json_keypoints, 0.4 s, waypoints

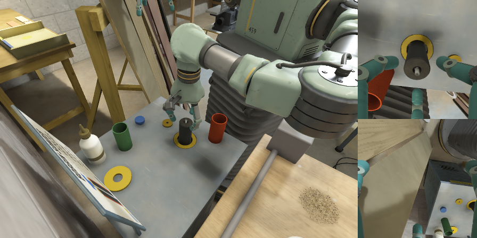R 359 -363 305, 0 0 -100, 0 100 0, 142, tips 0 -82 147, 71 41 147, -71 41 147. L 451 88 105, 0 0 -100, 87 -50 0, 63, tips 0 39 146, 34 -19 146, -34 -20 146. Base. Camera 677 446 523, -35 -62 -71, -88 48 1
{"right": {"points": [359.0, -363.1, 425.4, 358.7, -443.8, 305.1, 358.6, -281.7, 305.6], "thumb": [0.0, -81.8, 146.7], "index": [70.7, 40.8, 146.7], "middle": [-70.7, 40.8, 146.7]}, "left": {"points": [450.2, 87.7, 224.6, 486.3, 67.0, 104.7, 414.8, 108.3, 104.4], "thumb": [0.0, 39.4, 146.1], "index": [33.8, -19.5, 146.4], "middle": [-34.2, -19.9, 146.3]}, "base": [0.0, 0.0, 0.000]}

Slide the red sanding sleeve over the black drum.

{"right": {"points": [358.6, -363.0, 425.4, 358.5, -443.8, 305.3, 358.5, -281.7, 305.6]}, "left": {"points": [389.4, 116.3, 248.6, 425.7, 95.5, 128.7, 353.9, 137.0, 128.5], "thumb": [0.0, 39.6, 146.1], "index": [33.5, -19.2, 146.4], "middle": [-34.6, -20.0, 146.2]}, "base": [-0.2, 0.0, 0.000]}
